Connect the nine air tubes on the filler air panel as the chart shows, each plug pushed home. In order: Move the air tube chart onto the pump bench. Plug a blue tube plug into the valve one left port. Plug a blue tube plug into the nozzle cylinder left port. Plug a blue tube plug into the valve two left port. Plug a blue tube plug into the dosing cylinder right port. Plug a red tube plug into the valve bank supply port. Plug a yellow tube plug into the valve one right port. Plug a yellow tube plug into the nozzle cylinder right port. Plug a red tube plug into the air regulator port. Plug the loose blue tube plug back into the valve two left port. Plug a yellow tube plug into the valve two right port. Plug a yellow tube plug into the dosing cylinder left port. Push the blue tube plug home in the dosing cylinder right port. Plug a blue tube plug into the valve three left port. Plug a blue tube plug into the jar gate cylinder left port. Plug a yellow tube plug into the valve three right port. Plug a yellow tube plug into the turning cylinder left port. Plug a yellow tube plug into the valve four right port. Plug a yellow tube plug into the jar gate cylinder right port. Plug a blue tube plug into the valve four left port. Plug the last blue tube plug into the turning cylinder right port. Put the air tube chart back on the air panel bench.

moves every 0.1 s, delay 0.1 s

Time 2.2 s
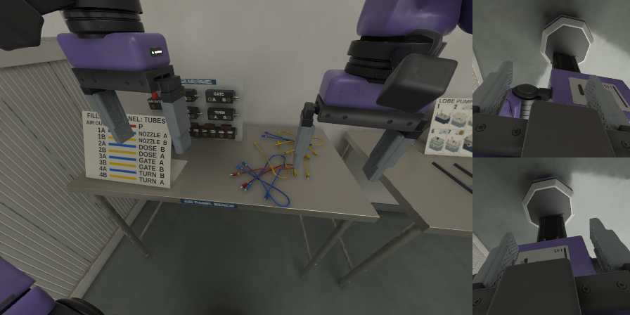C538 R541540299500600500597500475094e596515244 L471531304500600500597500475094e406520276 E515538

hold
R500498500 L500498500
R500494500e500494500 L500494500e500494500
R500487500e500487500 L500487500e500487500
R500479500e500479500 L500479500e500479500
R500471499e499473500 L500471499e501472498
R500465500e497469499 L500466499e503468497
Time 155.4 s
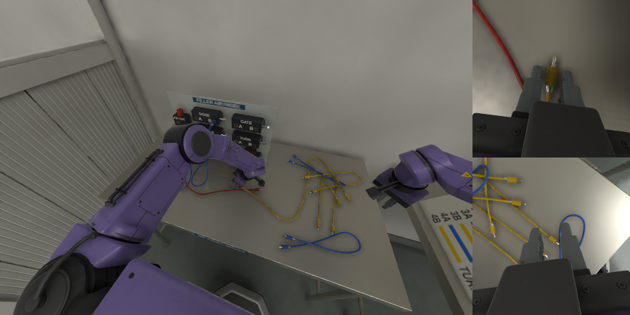C546 R623618319525596512543500410025e628544234 L499669372457587524550500587025e475561324 E520546

hold
hold
L500500500500500500475
hold
hold
hold
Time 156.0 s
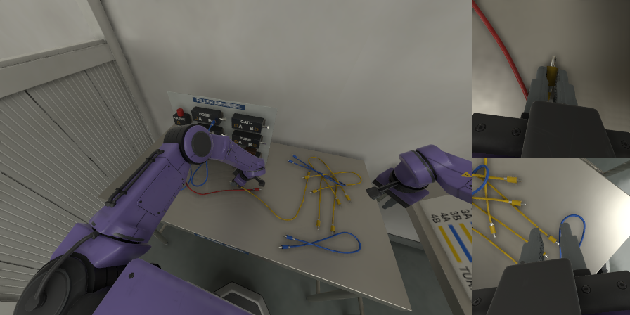C546 R623618319525596512543500410025e628544234 L499669372457587524550500587013e475561324 E520546

L498495500
L496487501
L492476499500503498500e488473498
L486466491500507494500e475455496
L481466476499514489500
L478474456498520484500
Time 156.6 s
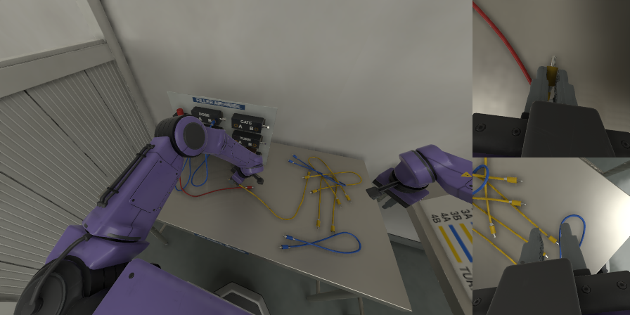C546 R623618319525596511543500410025e627544233 L496662371461588526553499585013e472555323 E520546

L477486439496527480500
L477495429494532478500
L475499428492535477500
L473499433490538479500
L469497441490540481500
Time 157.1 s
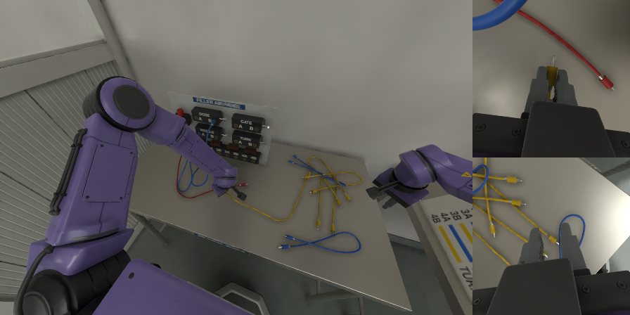C546 R623618319525596511543500410025e628544234 L487657350494595530578485561013e450535320 E520546

L466495449491542484500
L463494458492543486500e468474472
L459492468493543487500
L453488480495542488500
L444481492497540488500
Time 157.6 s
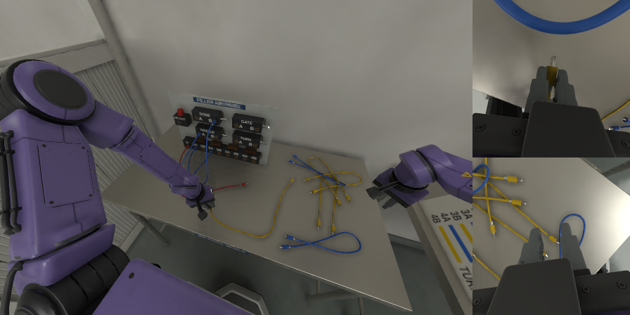C546 R624618319525596511543500410025e628544234 L475655332527595513595472515013e430527311 E520546

L437475505499534487500
L432471517500526487500
L431470527502516488500e481498493
L433468537504508488500e473501494
L438467544506502489500
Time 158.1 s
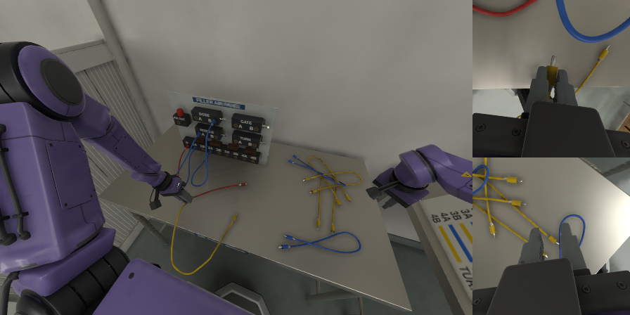C546 R623618319525596512543500410025e628544234 L452646336546589500587455480013e435519304 E520546

L442465550508498490500
L446464554510496491500
L448463557511494491500
L450463559513493491500
L453462561514492492500e470513495
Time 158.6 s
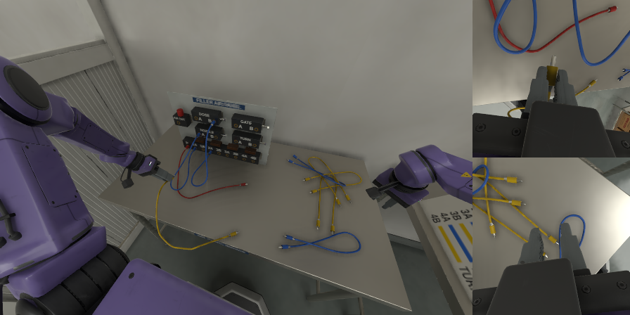C546 R623618319525596512543500410025e628544234 L431633355557582511581447477013e422521302 E520546

L457463563515491493500e473516498
L462465566515491493500e475520503
L477478566513492494500e479526511
L498500563510494495500e488531521
L520522558507496497500e498536530
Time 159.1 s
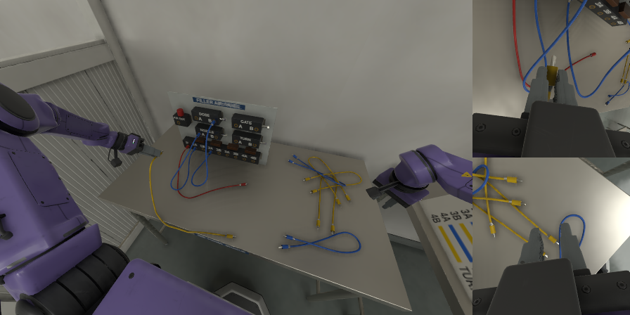C546 R623618319525596512543500410025e628544234 L417620378562572530579443475013e412528302 E520546

L537538551504497498500e508537535
L546546546
L551550541
L552552539
L552552538
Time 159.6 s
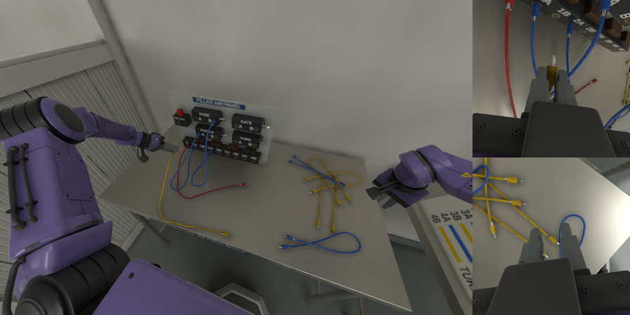C546 R623618319525596512543500410025e628544233 L430634397563570535578442475013e413542314 E520546

L550551537
L547548535
L541541529
L533533523
L523523515
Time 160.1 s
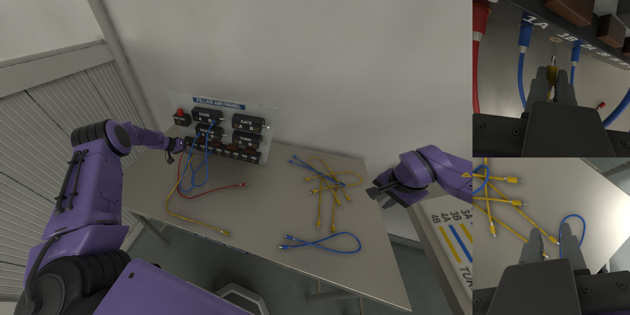C546 R623618319525596512543500410025e628544233 L447652410563570535578443475013e423560325 E520546

L514514508
hold
hold
hold
hold
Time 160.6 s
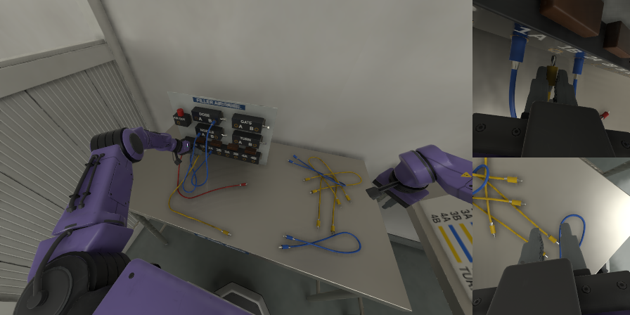C546 R623618319525596512543500410025e628544234 L451656414563569536578442475013e428567328 E520546

hold
hold
hold
L501500502501500500500
L502500505
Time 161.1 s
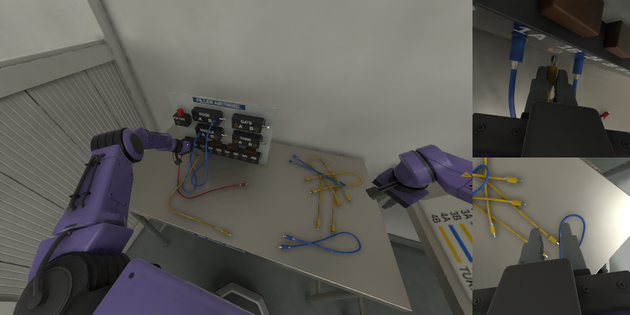C546 R623618319525596512543500410025e628544234 L451656413563569536578442475013e428567328 E520546

L503500508
L504500509501500500500
L504500510
L504500510
L504500512
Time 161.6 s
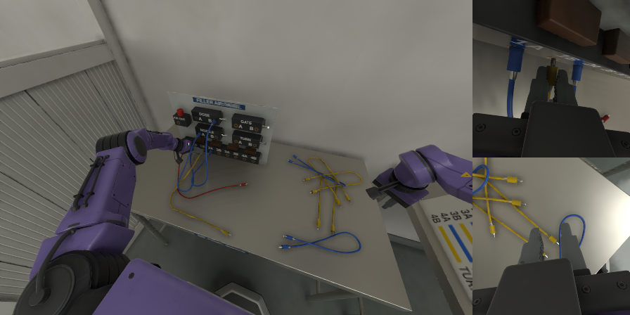C546 R623618319525596512543500410025e628544234 L452656416563569536578443474013e429570328 E520546

L504500514
L505500515
L505500516
L505500517
L505500515
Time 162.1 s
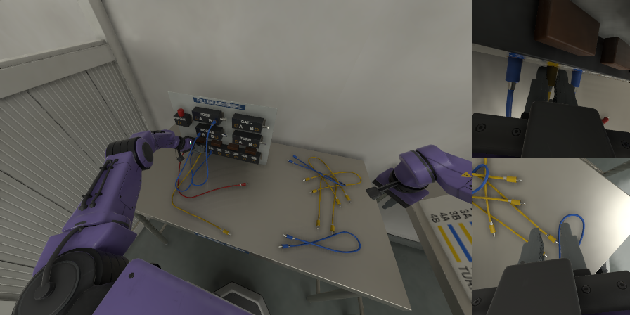C546 R623618319525596512543500410025e628544235 L453656420563570535578443474013e431576330 E520546

hold
L504500513
R501502504 L503500508
L501500502
L501500501
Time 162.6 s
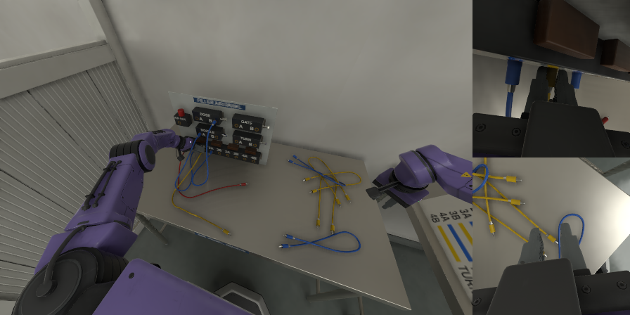C546 R624618320525596512543500410025e628544235 L454656420563570534578443474013e432578330 E520546

R501502503 L500500501
hold
hold
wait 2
L500500500500500500500
hold
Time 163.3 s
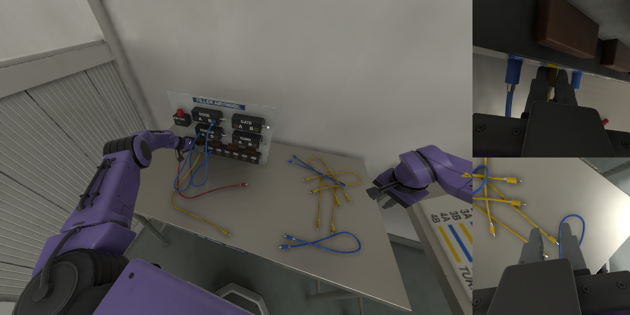C546 R624618319525596512543500410025e628544234 L453656419563569536578443474013e430574329 E520546

hold
hold
L500500500500500500512
hold
hold
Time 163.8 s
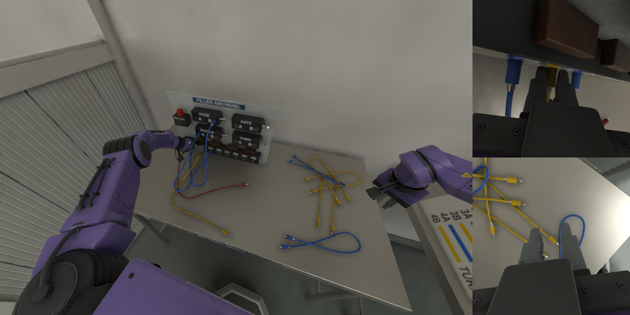C546 R623618319525596512543500410025e628544234 L453656419563569536578443474025e430574329 E520546

hold
L497497498
L490490492501499500500
L481481485
L471471476
L463463470
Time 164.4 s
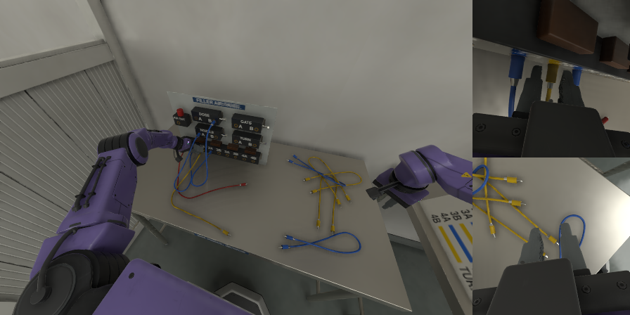C546 R623619319525596511543500410025e628544233 L451654417562569537578443474025e428570328 E520546

L457456465
L454453461
L452450459499501499500e469449467
L450450458
L449449458
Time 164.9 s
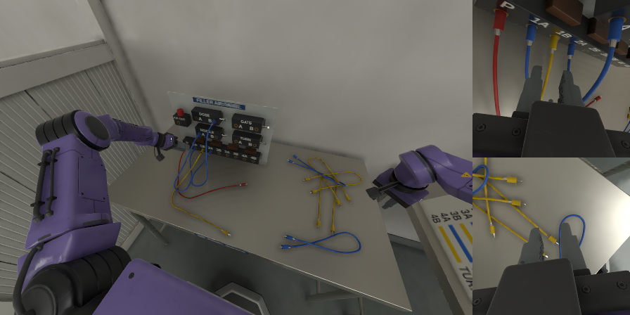C546 R624618319525596511543500410025e628544234 L436639405562569538578443474025e416550319 E520546

L453452456499503501500
L463457448499509503500
L481469441498517506500
L508488438498527510500
L531506437499534513500e521472490
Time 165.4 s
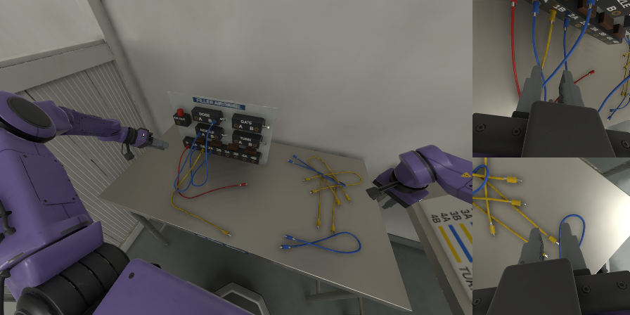C546 R624618319525596511543500410025e628544234 L420621388563570534578445470025e408534305 E520546

L547518439500539514500
L554524441502540515500
L556526442504540514500
L556526442506539512500
L556526442508538510500e529484499
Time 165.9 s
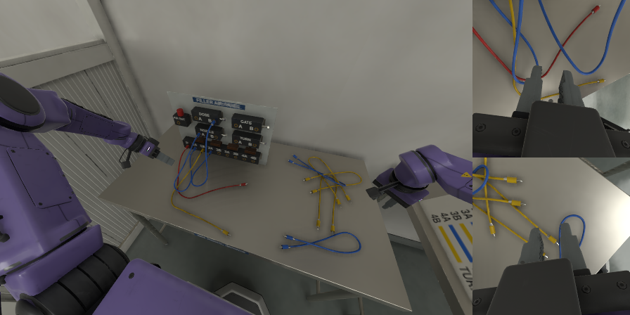C546 R623618319525596511543500410025e628544233 L435626365559581506565458436025e417525302 E520546

L557525444510537508500
L557525445511537505500
L558525446512536502500
L558525446512536499500
L558524446513535497500
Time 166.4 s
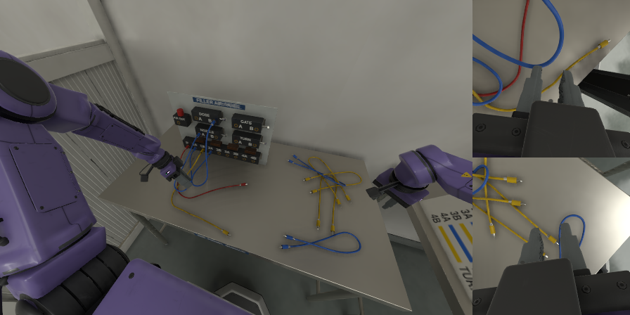C546 R623618319525596511543500410025e628544234 L457636345549587491530473408025e425520302 E520546

L558524446512535495500e502510513
L557526447512534493500e502517519
L554530451510533492500
L549534455509531492500
L542538461508527493500
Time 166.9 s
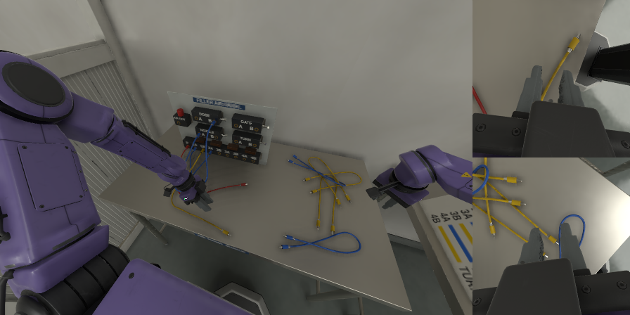C546 R623618319525596512543500410025e628544234 L479646325548586482485488402025e426524307 E520546

L534538468507523495500
L526534475506517496500
L518526483504512497500
L510516490503507498500
hold
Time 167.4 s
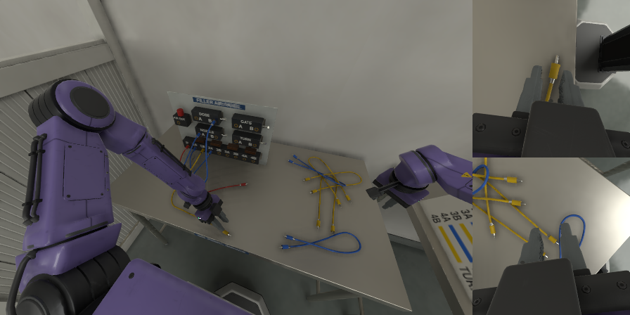C546 R623618319525596512543500410025e628544233 L492659313547585476456499410025e430537318 E520546

L501503499
hold
L501500500
hold
L500502499
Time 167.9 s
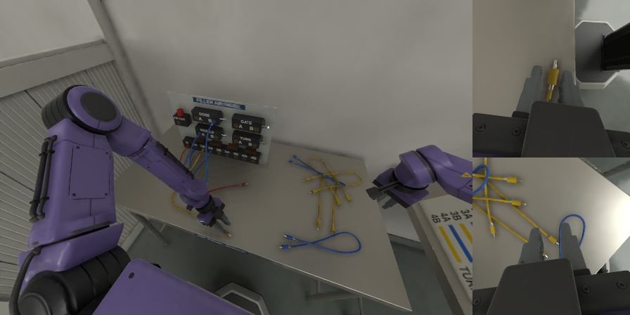C546 R623618319525596512543500410025e628544234 L493661312547585475453501412025e430539320 E520546

L498506498499501499500
L497512497499502498500
L497515497498502498500
L498517497
L499517498
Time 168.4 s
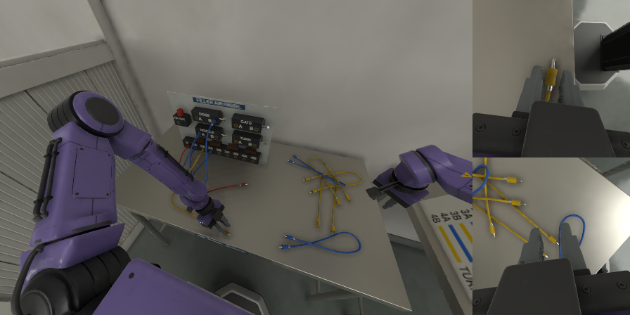C546 R623618319525596512543500410025e628544234 L492664311548584474452500413025e429542321 E520546

R500500500 L499515499
hold
L500505500
hold
hold
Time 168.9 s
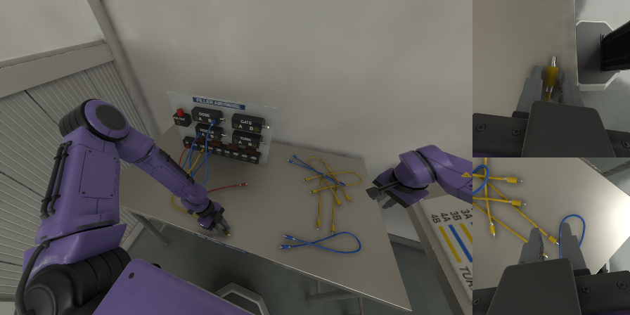C546 R623618319525596512543500410025e628544234 L492669311548583473451500413025e429547323 E520546

L500500500
hold
hold
hold
L500500501
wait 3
L500500500500500500475
hold
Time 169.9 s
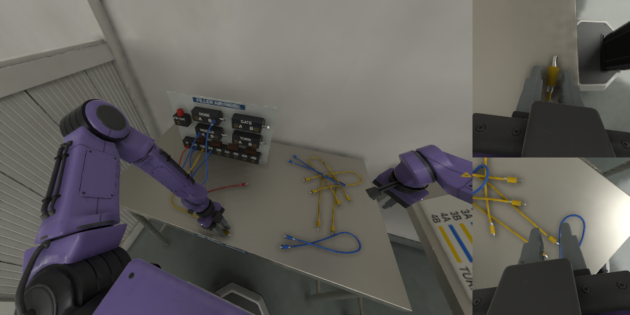C546 R623618319525596512543500410025e628544234 L492669311548583473451500413025e429548323 E520546

hold
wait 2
L497495505
L493490511
L486480520499498500500
L479472528498496502500e495470484
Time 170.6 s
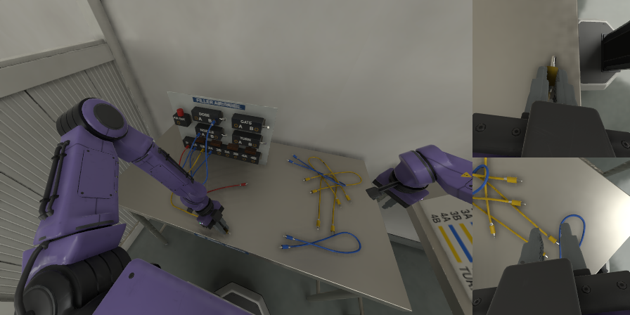C546 R623618319525596512543500410025e628544234 L491667313548583473451500413012e428547323 E520546

L469463534495490504500e494461477
L461457537492483507500e497455472
L455453537489476508500e497455468
L452451537486470509500
L451452537484467508500
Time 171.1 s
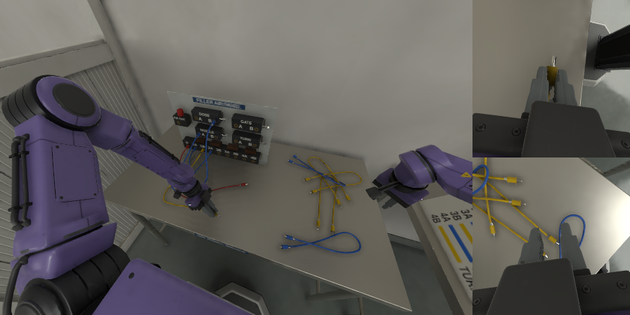C546 R623618319525596511543500410025e628544234 L478653325548584475468490406012e426533314 E520546

L452454538482465507500
L455457541481464504500
L459459543481463501500
L462461546482462498500
L466462548483461496500
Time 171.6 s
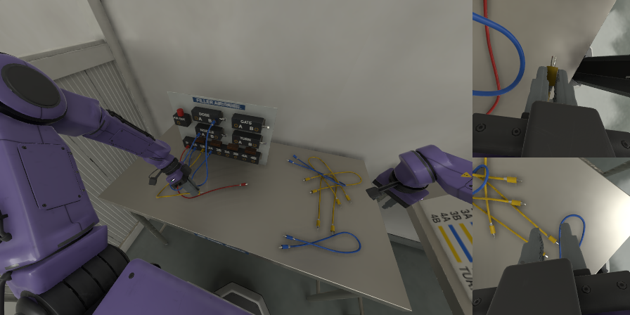C546 R623618319525596512543500410025e628544234 L462637340553582479513467406012e424523305 E520546

L469464551485461494500
L472464553486461492500e485505497
L476465555487460490500e485506498
L479465555488460489500e486506497
L484465556490460488500e487505496
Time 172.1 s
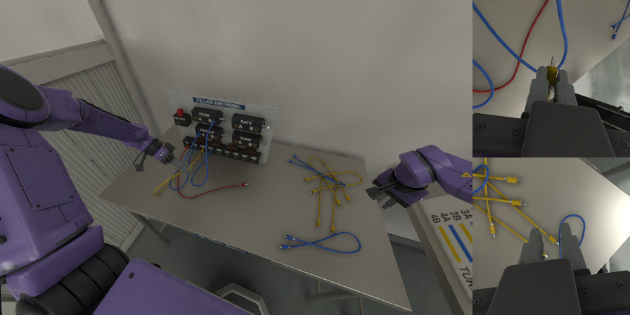C546 R623618319525596512543500410025e628544234 L451623359567574494551448432013e419524302 E520546

L487465556492460487500e488503495
L495469559493461487500e492504499
L504475562495462487500e497506505
L519491561496470489500e505512517
L534509558498480493500
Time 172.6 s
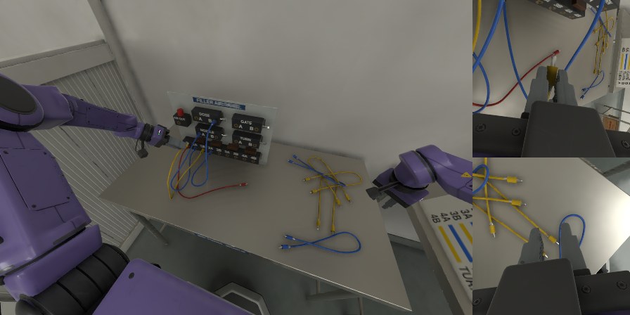C546 R623618319525596512543500410025e628544234 L448611381574563523567433469013e415525302 E520546

L545525552499489496500
L552534547
L551536541
L548534535
L540529528
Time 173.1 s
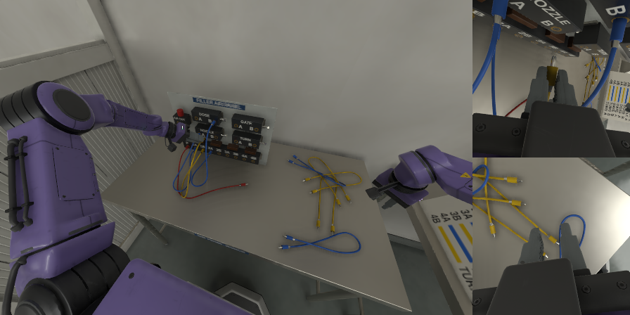C546 R623619319525596512543500410025e628544233 L463620400573560532567429479013e422535314 E520546

L531523520
L521516512
L513509506
hold
hold
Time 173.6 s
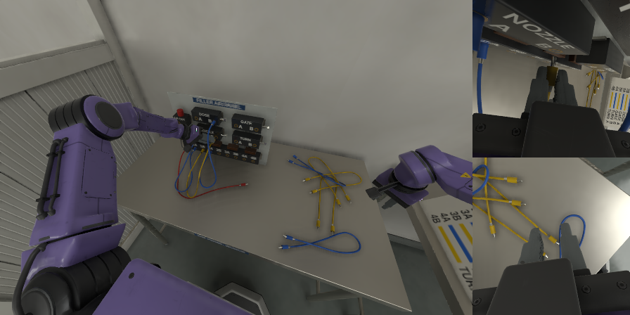C546 R623619319525596512543500410025e628544233 L473628407573560532567429479013e428544321 E520546

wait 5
L499500500
hold
hold
L500500501502499500500
L500499503
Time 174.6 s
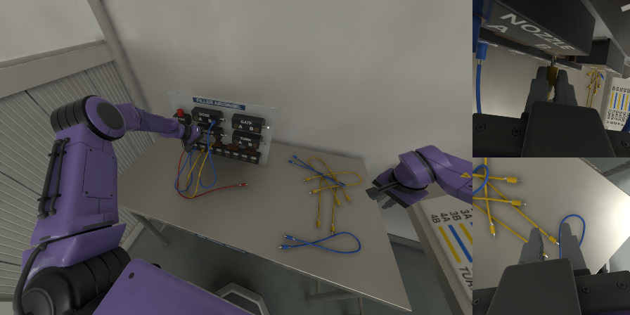C546 R623619319525596512543500410025e628544234 L474628407573560532567429479013e429545322 E520546

L501499505
L502499508
L503500509501500500500
L504500511
L504500511e510507505
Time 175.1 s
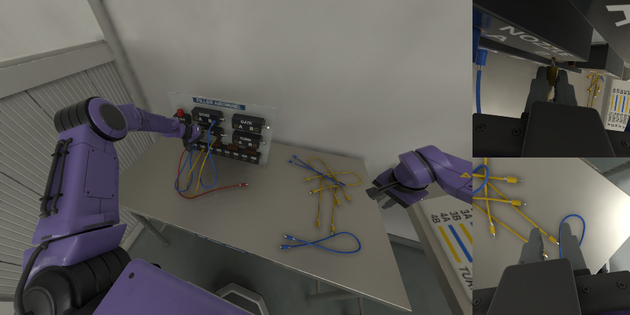C546 R623619319525596512543500410025e628544234 L474628409573559534567430478013e429545323 E520546

L504500513
L505500515
L505500515
R501501502 L506500516
L505500515
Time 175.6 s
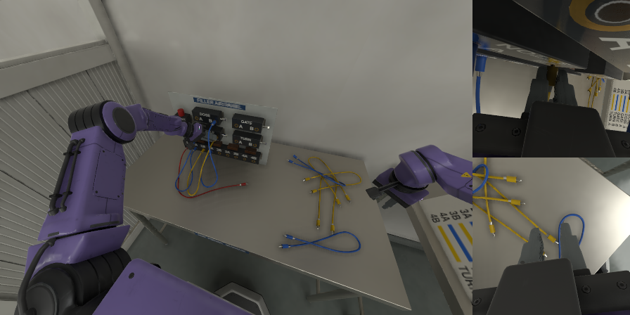C546 R624618319525596512543500410025e628544235 L475627413573560533568430477013e433548326 E520546

L504500513
R501502503 L504500511
L502500506
L501500501
L500500500
